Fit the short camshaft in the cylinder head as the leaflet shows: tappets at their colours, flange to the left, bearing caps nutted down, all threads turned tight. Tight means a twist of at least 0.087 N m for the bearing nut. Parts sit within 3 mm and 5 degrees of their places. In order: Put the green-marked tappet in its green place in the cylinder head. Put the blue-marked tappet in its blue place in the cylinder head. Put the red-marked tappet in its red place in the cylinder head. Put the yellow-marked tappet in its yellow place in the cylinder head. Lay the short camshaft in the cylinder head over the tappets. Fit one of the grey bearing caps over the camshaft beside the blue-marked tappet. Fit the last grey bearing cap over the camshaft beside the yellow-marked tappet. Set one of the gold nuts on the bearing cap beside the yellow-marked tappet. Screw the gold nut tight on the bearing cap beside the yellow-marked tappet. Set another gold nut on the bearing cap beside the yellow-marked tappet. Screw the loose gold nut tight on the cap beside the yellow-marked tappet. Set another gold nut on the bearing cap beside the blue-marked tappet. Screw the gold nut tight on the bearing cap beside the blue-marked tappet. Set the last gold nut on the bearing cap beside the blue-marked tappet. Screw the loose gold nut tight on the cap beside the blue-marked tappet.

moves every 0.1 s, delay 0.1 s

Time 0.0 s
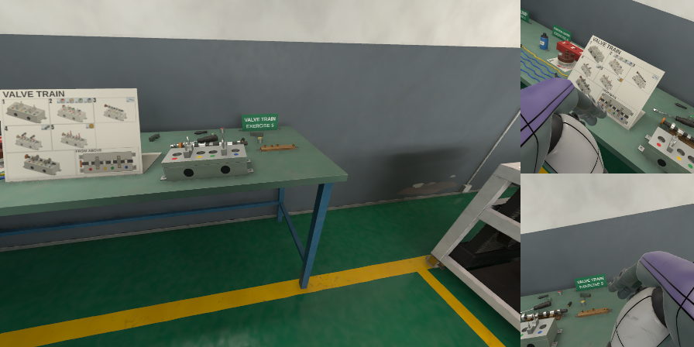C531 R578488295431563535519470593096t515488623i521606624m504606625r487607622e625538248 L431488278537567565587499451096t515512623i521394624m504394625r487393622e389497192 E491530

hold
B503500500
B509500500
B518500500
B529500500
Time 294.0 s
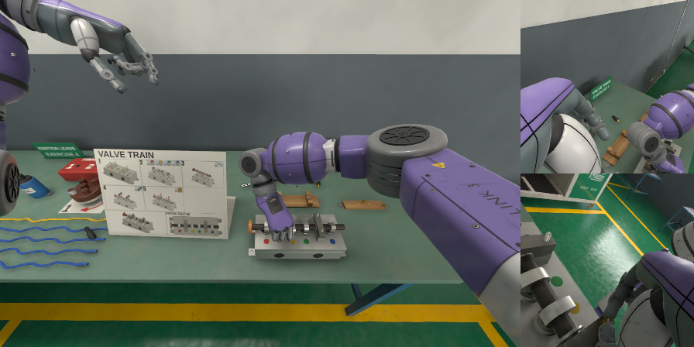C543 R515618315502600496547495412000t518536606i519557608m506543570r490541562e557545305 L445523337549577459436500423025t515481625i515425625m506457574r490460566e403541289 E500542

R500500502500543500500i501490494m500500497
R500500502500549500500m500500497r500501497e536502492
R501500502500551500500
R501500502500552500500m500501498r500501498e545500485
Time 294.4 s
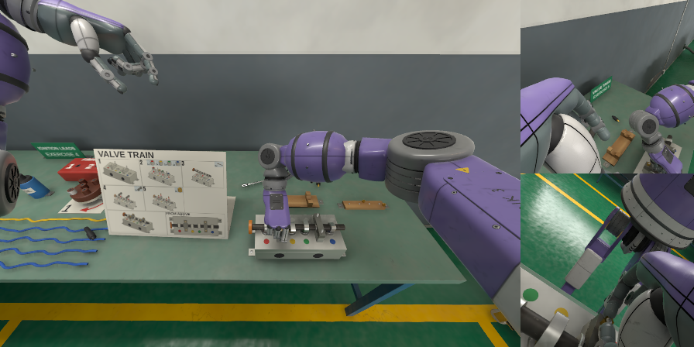C543 R514618315500600495501495400000t518536606i520557608m506544566r490541559e567546303 L445523337549577459436500423025t515481625i515425625m506457574r490460566e403541289 E500542

R502500502500551500500
R502500502500551500500m500501498r500501499e546496479
R502500501500551500500
R502500501500552500500e541490477
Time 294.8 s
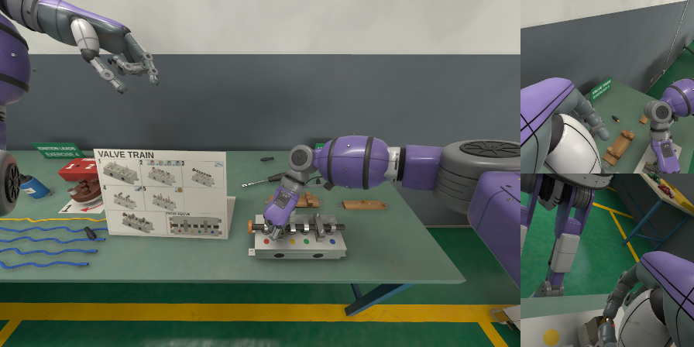C543 R514618316497600497429496430000t518536606i520556608m506545564r490542557e585546296 L445523337549577459436500423025t515481625i515425625m506457574r490460566e403541289 E500542

R502500501500550501500
R502500500500542501500e523482485
R502500500500534501500
R501500500500530500500e502470499
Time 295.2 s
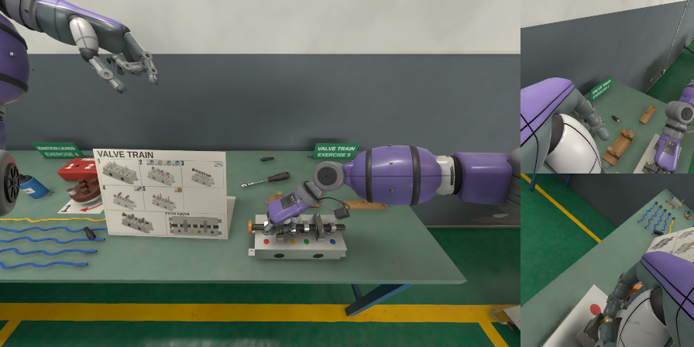C543 R515618316496600500401496489000t518536606i520556608m506545563r490543556e598540288 L445523337549577459436500423025t515481625i515425625m506457574r490460566e403541289 E500542

R501500500500527500500e499472501
R501500498500523500500e504491497
R500500498499522501500e514518488
R500500499499522501500e517534483
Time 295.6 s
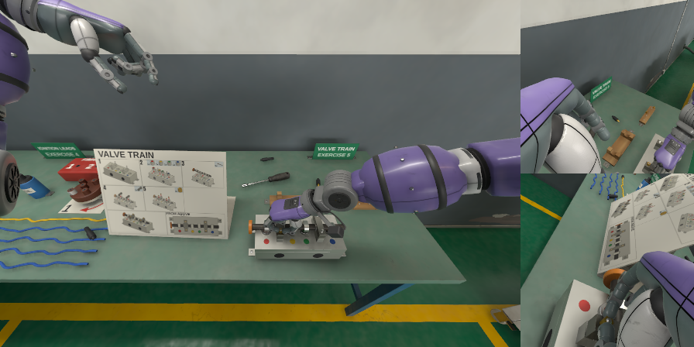C543 R515618316496600502404496527000t518536606i520556608m506545563r490543556e599532287 L445523337549577459436500423025t515481625i515425625m506457574r490460566e403541289 E500542

R501500499500525500500
R501500498500534499500
R501500499500543499500
R501500499500549500500
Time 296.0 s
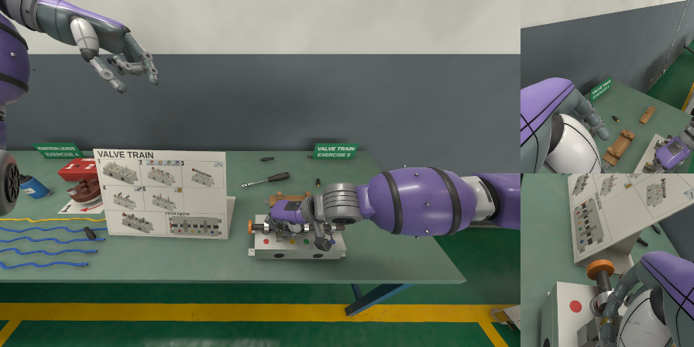C543 R515618316496600502416496554000t518535606i520556608m506545563r490543556e604545281 L445523337549577459436500423025t515481625i515425625m506457574r490460566e403541289 E500542

R501500499501552500500e479535508
R500500499501552500500
R500500498500552499500e460529521
R500499498500550499500e454524522
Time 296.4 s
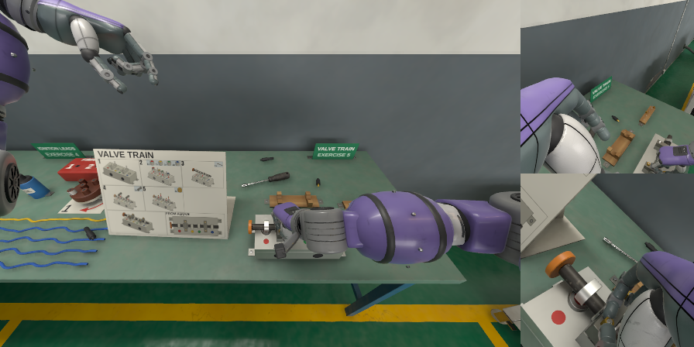C543 R516618316499600504476495597000t518535606i520556608m506545563r490543556e598560283 L445523337549577459436500423025t515481625i515425625m506457574r490460566e403541289 E500542

R500499498500547499500
R499499499500538499500
R499500499499528499500e471515507
R499500499499516499500
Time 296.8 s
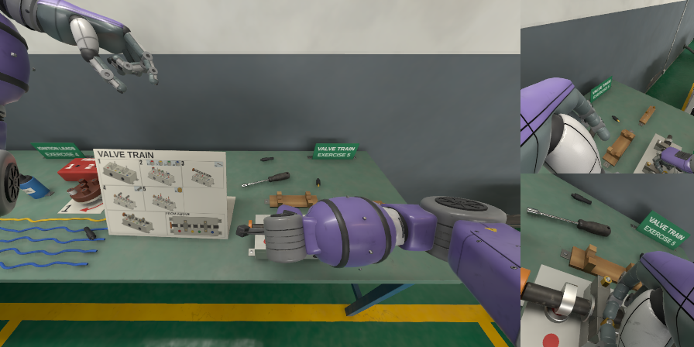C543 R516618315501600505533495594000t518535606i520556608m506545563r490543556e582569289 L445523337548577459436500423025t515481625i515425625m506457574r490460566e403541289 E500542

hold
hold
R499500500500498499500t502507497i500493496
R499500500500495499500t501502499i500498499
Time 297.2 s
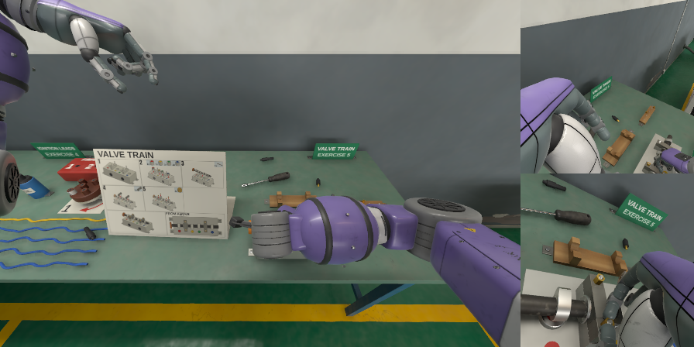C543 R516618315502600504551495586000t518535606i520556608m506545563r490543556e577571290 L445523337548577459436500423025t515481625i515425625m506457574r490460566e403541289 E500542

R500499500499488500500t500499500i500501500
R500499500499480500500t500498500
R501499501499469500500t500498500i501502500
R501500501499459500500t500497500i500502500e538474490
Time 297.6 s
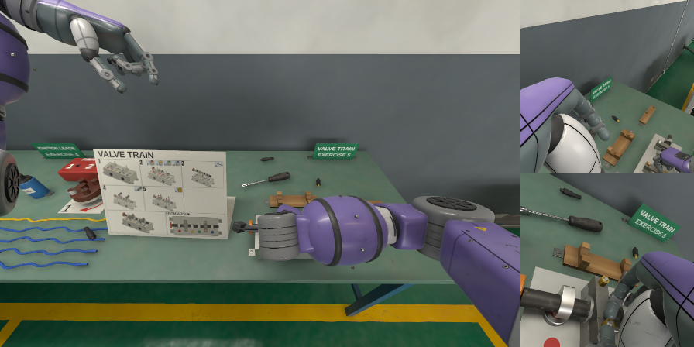C543 R516618315502600505540495591002t518534606i520557609m506545563r490543556e582569289 L445523337549577459436500423025t515481625i515425625m506457574r490460566e403541289 E500542

R501500501499453500500t500495501i500507499m500500502r500499501
R500500500500450500500i498506499m500499506r500499505e542468482
R500500500500449500500t500498500m500498507r500498506
R500500500499449500500t499501499m500499507r500498506
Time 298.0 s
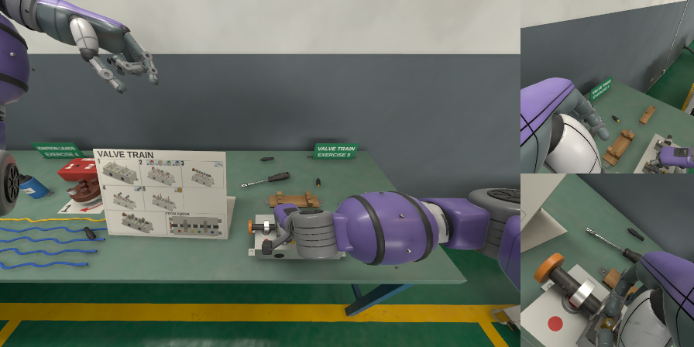C543 R516618316499600505476495597009t518529607i520563608m506544565r490542558e597558284 L445523337549577459436500423025t515481625i515425625m506457574r490460566e403541289 E500542

R500501500499449501500t500501499i499500500m500500506r500499505e517465494
R499500501499452501500t500501500
R500499502500460501500
R499498502500470501500r500500501
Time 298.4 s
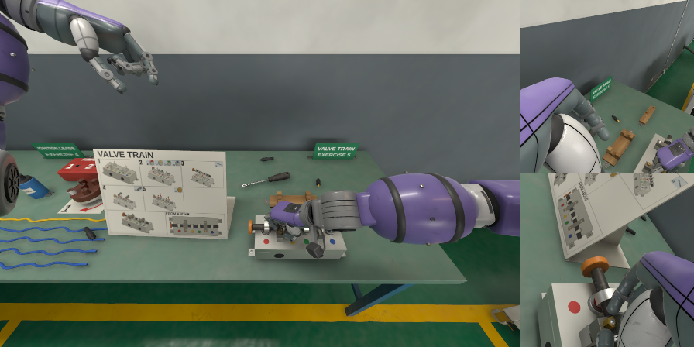C543 R515618315497600503419496558009t518529606i518564608m506543573r490540565e604544282 L445523337549577459436500423025t515481625i515425625m506457574r490460566e403541289 E500542

R500499501499477501500e485469514
R500499502499479500500e488484510
R500500502500476500500e496509503
R499502499500471500500m500500501e501531499
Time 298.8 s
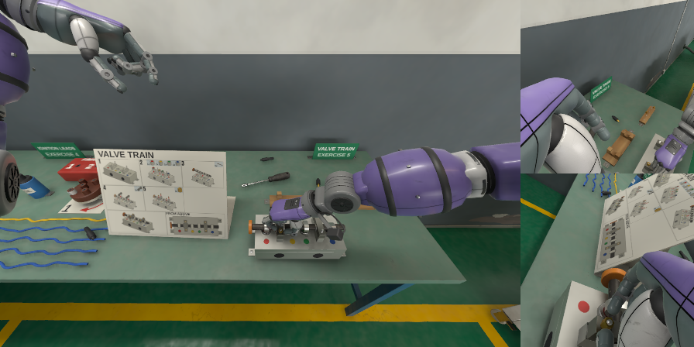C543 R515618316496600501404496528009t518530607i518564608m506543574r490540566e600532287 L445523337549577459436500423025t515481625i515425625m506457574r490460566e403540289 E500542

R499500499500467500500
R499499499500463500500
R499499499500457501500
R499500499499452501500
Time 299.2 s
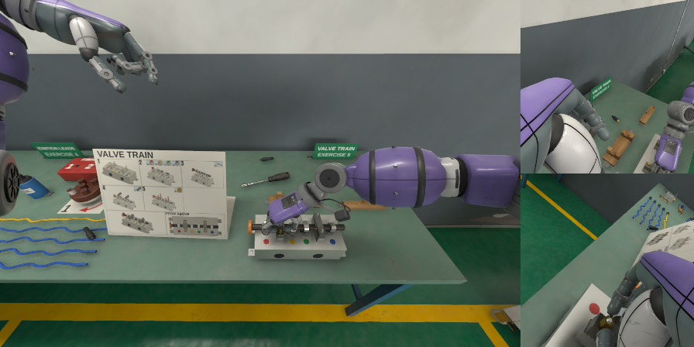C543 R515617316496600500402496481009t518530607i518564608m506543574r490540566e598543288 L445523337548577459436500423025t515481625i515425625m506457574r490460566e403540289 E500542

R499500500500453500500e462507522
R499500500500458500500
R499500499500466499500
R500502498500478499500
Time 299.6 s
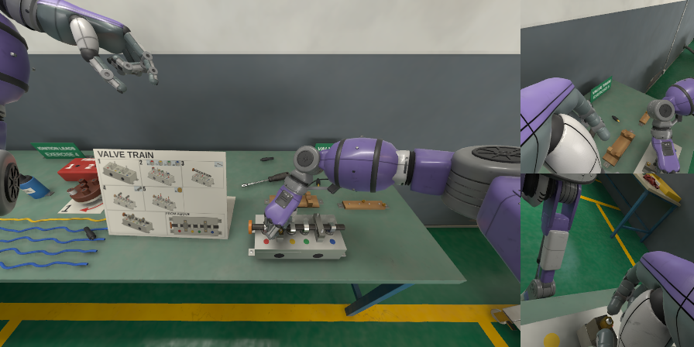C543 R515618316496600497433495426009t518530607i518564608m506543574r490540566e584547296 L445523337548577459436500423025t515481625i515425625m506457574r490460566e403541289 E500542

R500501500501489499500
R501500501
hold
R500500500500500500500
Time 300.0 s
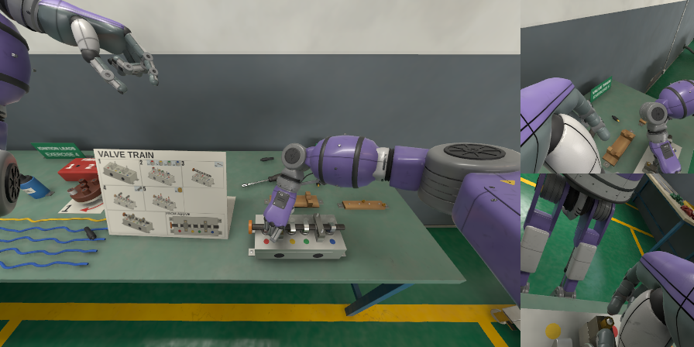C543 R515618315498600496449496414009t518530607i518564608m506543574r490540566e579548298 L445523337549577459436500423025t515481625i515425625m506457574r490460566e403541289 E500542

hold
R500500500
R500500500500497500500t500505500i500495500
R500500500500490500500e490497505
R500500500500487500500i501495500
R500500500500491500500t500502500i501495500
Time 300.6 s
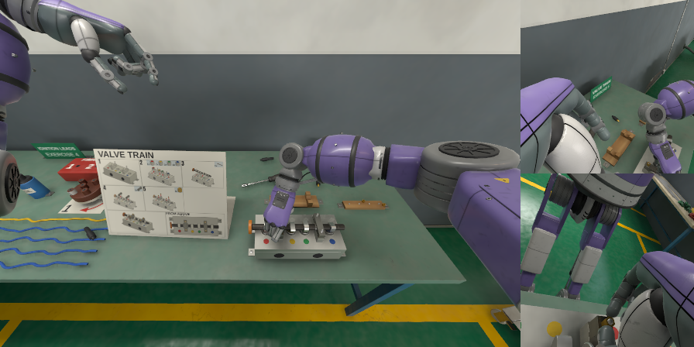C543 R515618315498600496455495411004t518533607i518561608m506543574r490540566e577548299 L445523337549577459436500423025t515481625i515425625m506457574r490460566e403541289 E500542

R500500500i501495500
Rt500501500i499500500
R500500500500503500500t500501498i500497498m500500499
R500501501500509500500t501509494i502489493m500500497r500500498
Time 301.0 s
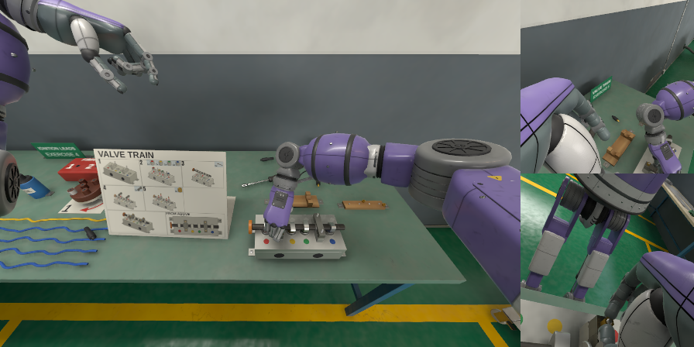C543 R515618315498600496462495408001t518535607i518558608m506543574r490540566e575547300 L445523337549577459436500423025t515481625i515425625m506457574r490460566e403541289 E500542

R500500500500515500500t502516489i504483488r500500497
R501500501500521500500t502518489i504482487m500500497
R501500501500525500500t502519489i504480487m500500497r500500497e523498490
R501500501500527500500m500500497r500500497
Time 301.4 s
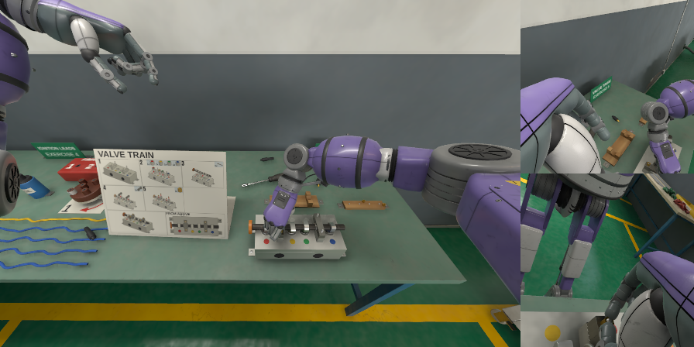C543 R514618315497600496442495419000t518536605i519557607m506543571r490540563e580548298 L445523337549577459436500423025t515481625i515425625m506457574r490460566e403541289 E500542

R501500501500527500500t503519488m500500497
R501500501500527500500i504480486m500500497r500500497
R501501500500527500500e521494488
R501501500500527500500m500500497r500501497
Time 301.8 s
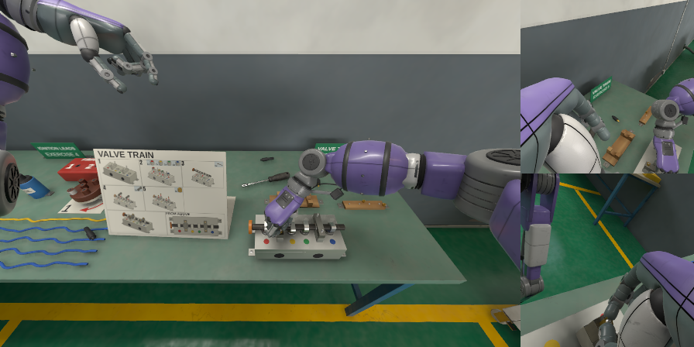C543 R515618316496600497416496446000t518536606i519556608m506543567r490540559e589547293 L445523337549577459436500423025t515481625i515425625m506457574r490460566e403541289 E500542

R501501500500527500500
R501501501500526500500
R501501501500527500500m500501498r500501499
R501501502500527500500e511486493
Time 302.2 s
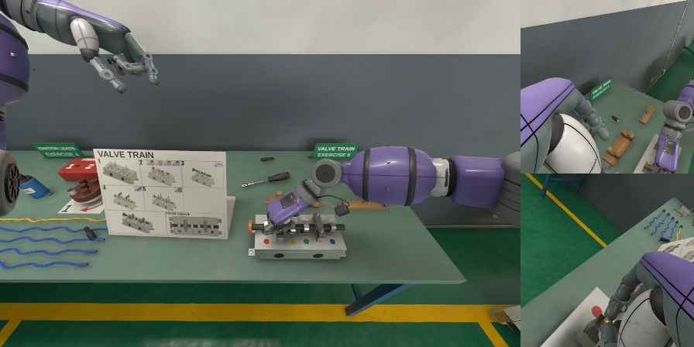C543 R515618316496600499403496477000t518536606i519556608m506543565r490541557e597544288 L445523337549577459436500423025t515481625i515425625m506457574r490460566e403541289 E500542

R501501502500525500500
R501501502500520500500m500501499r500501499
R501501502500514500500
hold
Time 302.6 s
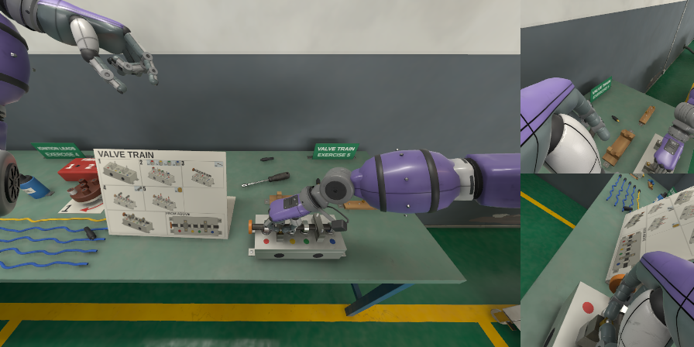C543 R515618316495600500401495511000t517536606i519556608m506545563r490542556e601539286 L445523337549577459436500423025t515481625i515425625m506457574r490460566e403541289 E500542

hold
hold
Rt501511494i502488493
R500501501t500501499i500499499
R500501500t500499500i500501500
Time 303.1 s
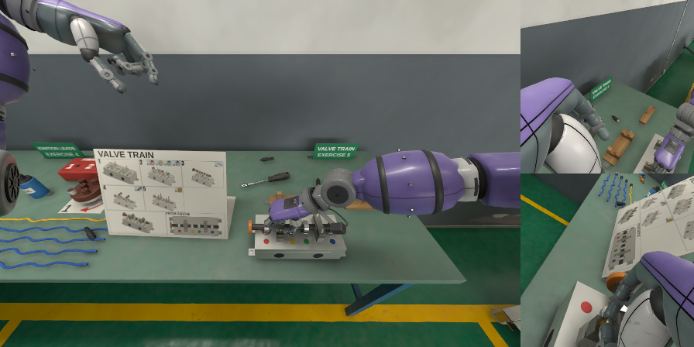C543 R515618316495600501402495517000t518536606i519556608m506545563r490543556e601537286 L445523337549577459436500423025t515481625i515425625m506457574r490460566e403541289 E500542

Rt500498500i499502500
R500500499t500498500i499502500
R500500499500501500500t500497500i499503500
Rt500494501i499507500m500499504r500499503
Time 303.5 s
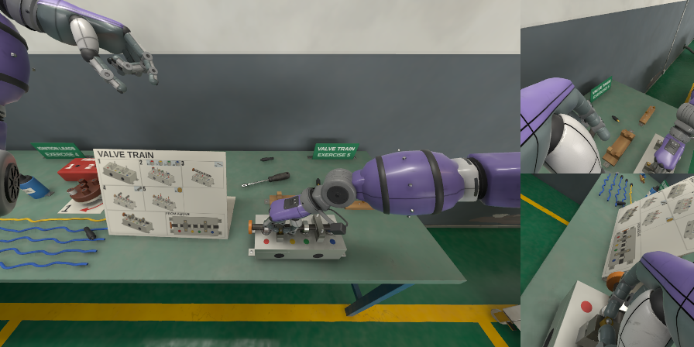C543 R515618316496600501402495517003t518534606i519558608m506545563r490543556e601537286 L445523337549577459436500423025t515481625i515425625m506457574r490460566e403541289 E500542

R500500500500500500500t500496500m500499506r500499505
Rt500499500i499504499m500500506r500499506
Rm500500506r500499506
R500500500500499500500m500500505r500499505
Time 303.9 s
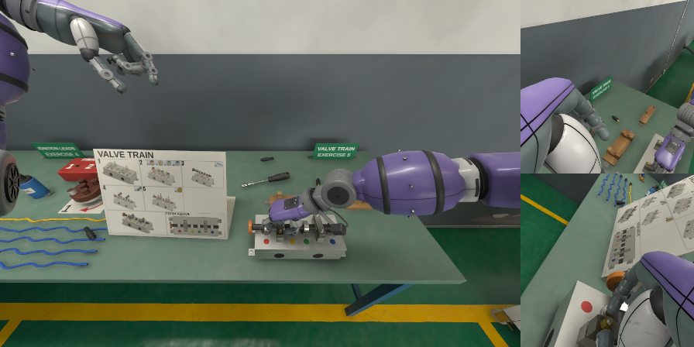C543 R515618316496600501402495517010t517529606i518565608m506544568r490542560e601537286 L445523337549577459436500423025t515481625i515425625m506457574r490460566e403541289 E500542

R500500500500494500500m500499504
R500500501500488500500i500499500m500500502r500499502
R499500501500481500500m500500502
R499499500500476500500
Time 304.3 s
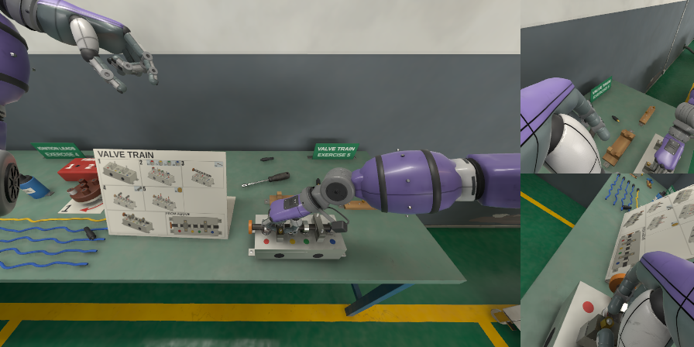C543 R515618316496600500400496509009t518530606i518565607m506544573r490540565e601539286 L445523337549577459436500423025t515481625i515425625m506457574r490460566e403541289 E500542

R499500499500477500500e491509507
R499500499500482500500
R499501500500490500500
R500500500
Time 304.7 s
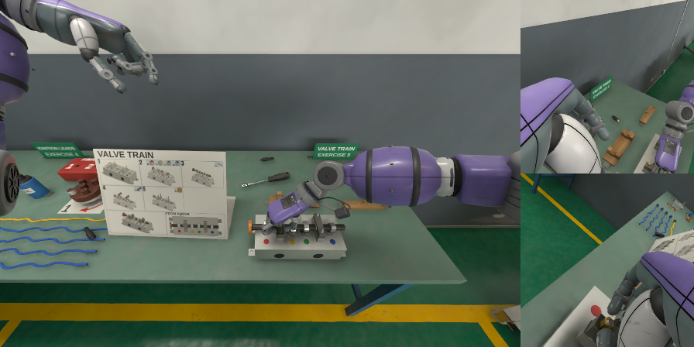C543 R515618315496600499402496479009t518530606i518564607m506544574r490540566e597543288 L445523337549577459436500423025t515481625i515425625m506457574r490460566e403541289 E500542

hold
hold
Rt500502500i500498500
Rt500505500i501495500
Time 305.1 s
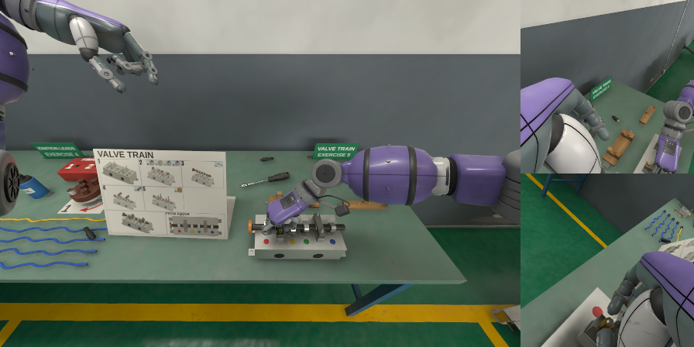C543 R515618315496600499403496476009t518530606i518564607m506544574r490540566e597543288 L445523337549577459436500423025t515481625i515425625m506457574r490460566e403541289 E500542

hold
Ri501495500
Rt500497500i500495500
Ri500495500
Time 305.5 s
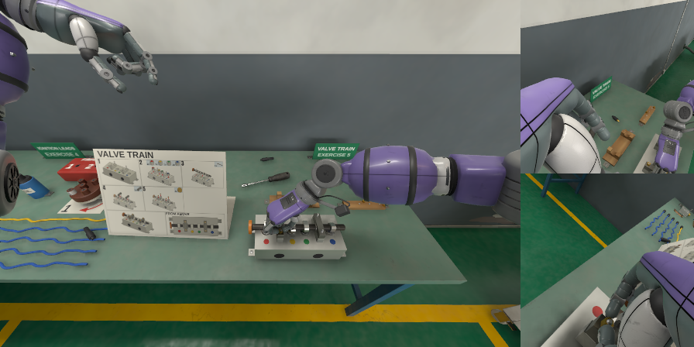C543 R515618315496600499403496476002t518534607i519559608m506544574r490540566e597543288 L445523337549577459436500423025t515481625i515425625m506457574r490460566e403541289 E500542

Rt500501499i500497499
Rt501511495i502491494m500500497r500501498
Rt502519490i503485489r500500497
Rt502516491m500500497r500500497
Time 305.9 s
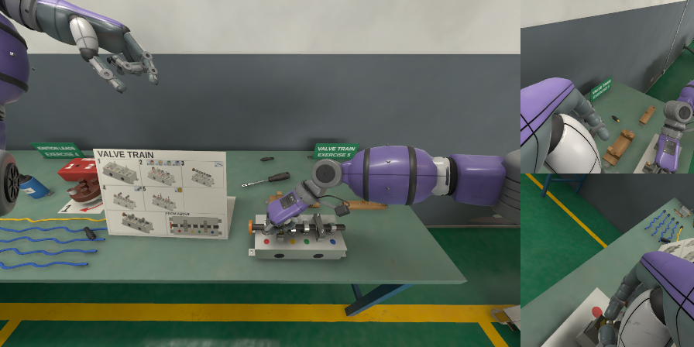C543 R515618315496600499403496477001t518534606i519556607m507544574r490540565e597543288 L445523337549577459436500423025t515481625i515425625m506457574r490460566e403541289 E500542

R501500500500501500500t502518490i503483489m500500497r500500497
R501500500500506500500t502519488i503482487m500500497r500500497
R501501500500512500500t502520488i503481487m500500497r500500497
R501501500500517500500m500500497r500500497
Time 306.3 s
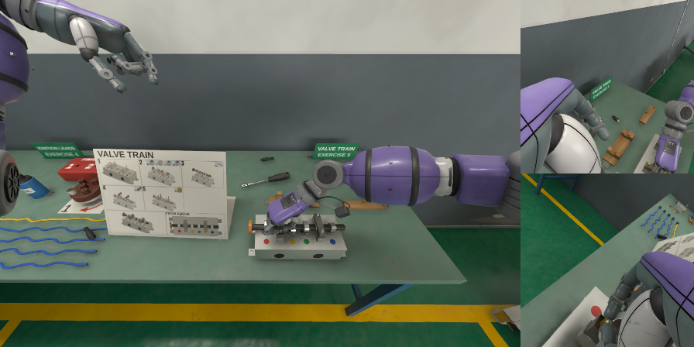C543 R515618316496600499402496480000t517535606i519556608m507544569r490540561e598543288 L445523337549577459436500423025t515481625i515425625m506457574r490460566e403541289 E500542

R501501500500519500500m500500497r500501497e506488496
R501501501500520500500
R501501501500520500500m500500497r500501498
R501501501500521500500
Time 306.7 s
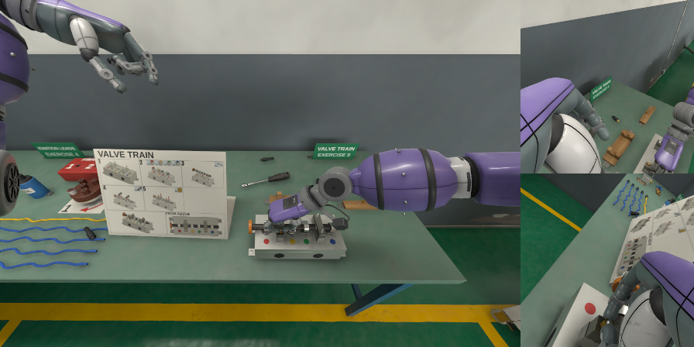C543 R515618316496600500400496509000t515536606i519556608m507544566r490541558e600538287 L445523337549577459436500423025t515481625i515425625m506457574r490460566e403541289 E500542

R501501501500520500500
R501501500500520500500t506519487m500501498r500501499
R501501500500521500500
R501501500500521500500
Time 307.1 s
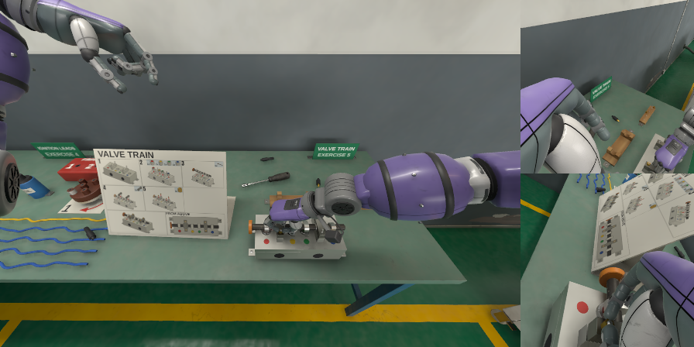C543 R515618316496600502407495536000t515536606i519556608m507545563r490542556e601535285 L445523337549577459436500423025t515481625i515425625m506457574r490460566e403541289 E500542

R501501501500521500500
R502501501499521500500
R502501502500521500500
R503501502500521500500
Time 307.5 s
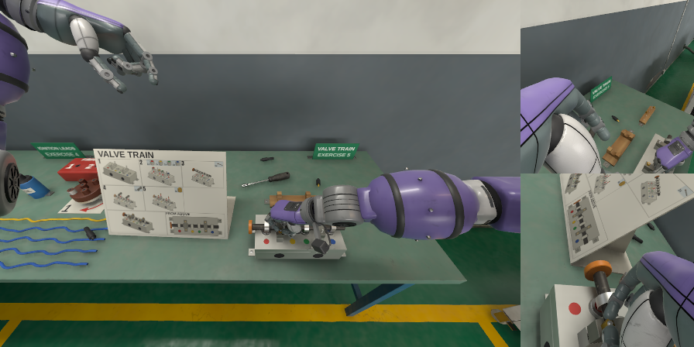C543 R515618316496600503419495558000t514535606i519556608m507545562r490542556e605545281 L445523337549577459436500423025t515481625i515425625m506457574r490460566e403541289 E500542

R503501502500521500500
R503501502500520499500
R504501502500517499500t509520487r500501500
R504501503500511500500
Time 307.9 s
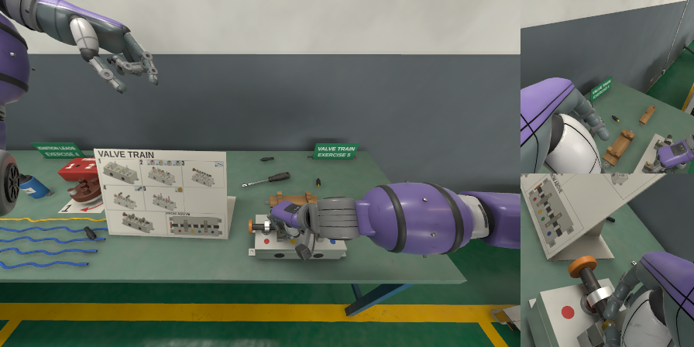C543 R515618316497600504438495578000t512536606i520556608m507545562r490542556e604552280 L445523337549577459436500423025t515481625i515425625m506457574r490460566e404541289 E500542

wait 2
Rt511520486
Rt509516491i502485490
R504502503t503506497i500494497
R503502502t499500500i500501500
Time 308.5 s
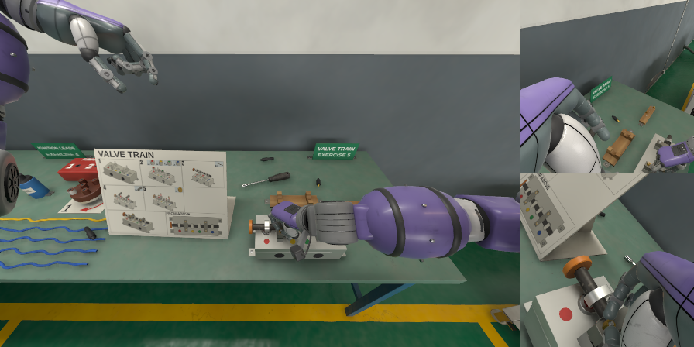C543 R515617316497600504445495583000t513535606i520556608m507545562r490543556e604554280 L445523337549577459436500423025t515481625i515425625m506457574r490460566e404541289 E500542

Rt498499500
R500501500499500499500t498498500i500503500
Rt499497500i500503500e498496503
R499500499t501494500i500507500m500499502r500499501
